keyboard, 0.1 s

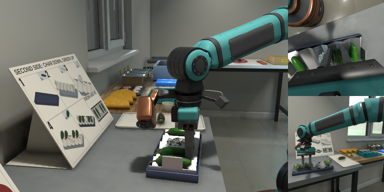R 120 309 695, 5 100 -1, -23 0 -97, 30. Camera 359, 0 23 97, 100 1 0

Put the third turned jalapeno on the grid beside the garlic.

> z9
